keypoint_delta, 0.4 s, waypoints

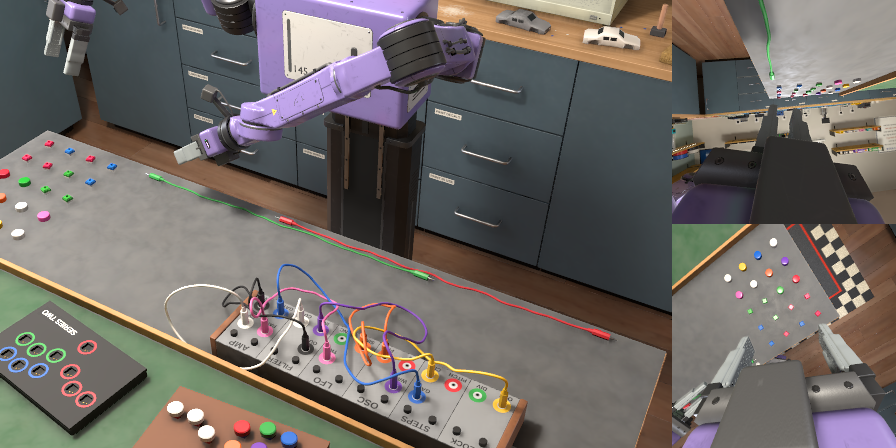R -552 728 1461, -34 90 -26, -60 0 80, 94. L -298 867 1325, -77 55 32, -52 -25 -82, 20. Base. Camera 972, 0 62 79, 100 0 0

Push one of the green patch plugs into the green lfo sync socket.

R500500500500500500500500500 L455555525516515517514496521 B500500500
